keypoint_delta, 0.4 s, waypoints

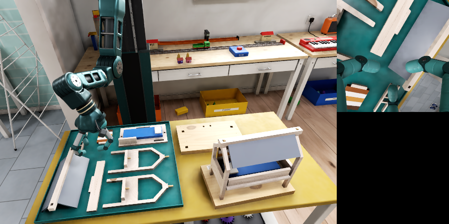R -298 543 495, -22 94 -25, -96 -25 -12, 48, tips 0 -32 137, 28 16 136, -28 16 136. Base. Camera 619, -2 61 79, 100 4 0

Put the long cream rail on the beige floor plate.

R500519500504500501496498500t500500500i500500501m500500501 B500500500
